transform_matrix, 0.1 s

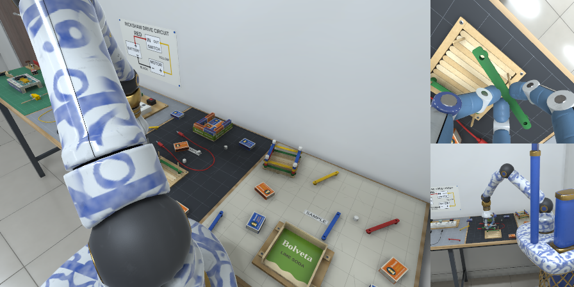R 424 286 96, -5 1 -100, 14 99 1, 8, tips 0 -10 145, 15 8 146, -8 3 145. Base. Camera -73 -134 614, 75 25 -61, 32 -95 0
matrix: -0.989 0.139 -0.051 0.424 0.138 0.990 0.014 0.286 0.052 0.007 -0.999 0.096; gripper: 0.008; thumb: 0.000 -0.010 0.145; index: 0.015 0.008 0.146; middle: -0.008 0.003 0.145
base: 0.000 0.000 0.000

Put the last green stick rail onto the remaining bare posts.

matrix: -0.998 -0.017 -0.058 0.423 -0.017 1.000 0.012 0.273 0.058 0.013 -0.998 0.095; gripper: 0.000; thumb: 0.000 -0.009 0.145; index: 0.008 0.005 0.143; middle: -0.004 0.004 0.144
